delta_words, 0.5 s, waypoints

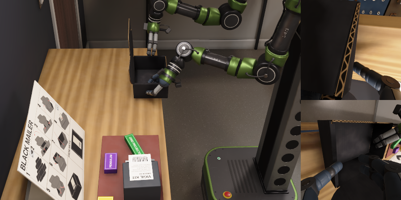R 12 966 1580, -11 78 -62, 15 -60 -78, 31, tips 0 -25 146, 12 23 147, -12 23 147. L 5 1033 1369, -66 74 11, -5 10 -99, 3, tips 0 10 141, 12 -10 144, -12 -10 144. Base. Camera 1974, 1 62 78, 100 -1 0

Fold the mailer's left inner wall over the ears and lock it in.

R right 1 down 10 away 1 tipaway 0 open 25t500476502i500500500m500500500 L down 30 away 2 tipnear 5 ccw 5 tipleft 5 close 3t500495500i500503499m500511494 B500500500
